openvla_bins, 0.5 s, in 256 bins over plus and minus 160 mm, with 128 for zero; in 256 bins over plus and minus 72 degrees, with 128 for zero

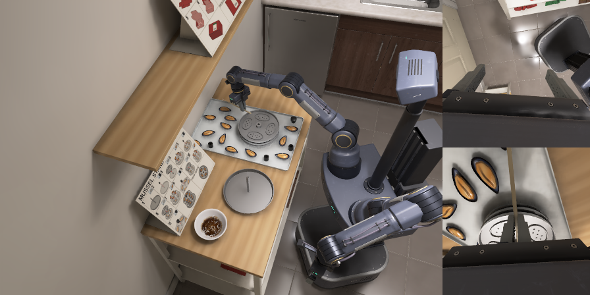R 120 -213 1877, 23 68 69, 72 -60 35, 5. L 353 443 1274, 2 54 84, 57 -70 43, 110. Base. Camera 1503, -10 -58 -81

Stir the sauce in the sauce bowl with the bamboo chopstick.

101 187 58 117 145 136 0 128 128 128 128 128 128 255 128 128 128
